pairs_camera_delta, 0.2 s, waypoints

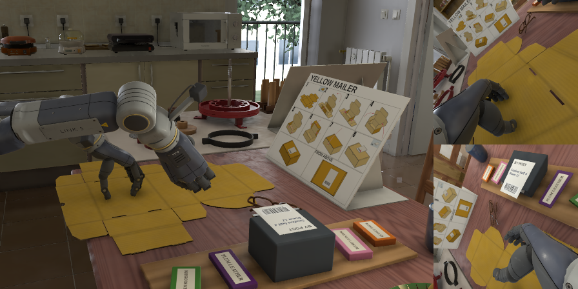R -40 30 969, 11 2 99, 53 84 -8, 67, tips 15 6 124, 21 88 126, 4 88 125, -12 89 121, -28 91 109. L -238 119 1138, -1 96 29, -91 11 -41, 49, tips 15 -14 124, 21 -76 125, 4 -80 125, -12 -87 122, -28 -89 109. Base. Camera 1219, 1 -96 -30

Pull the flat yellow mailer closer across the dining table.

R: position x=+2 y=+6 z=+2 rotation rx=-1.5 ry=-2.4 rz=-0.9 grip=-6 thumb thumb_x=+0 thumb_y=+3 thumb_z=+0 index index_x=+0 index_y=-2 index_z=+0 middle middle_x=+0 middle_y=-2 middle_z=+0 ring ring_x=+0 ring_y=-2 ring_z=+0 little little_x=+0 little_y=-1 little_z=+0 | L: position x=-2 y=-3 z=+7 rotation rx=+0.4 ry=-0.3 rz=+0.3 grip=-17 thumb thumb_x=+2 thumb_y=-15 thumb_z=-2 index index_x=+0 index_y=+0 index_z=+0 middle middle_x=+0 middle_y=-1 middle_z=+0 little little_x=+0 little_y=-1 little_z=+0 | base forward=+0 left=-1 turn_left=+0.0
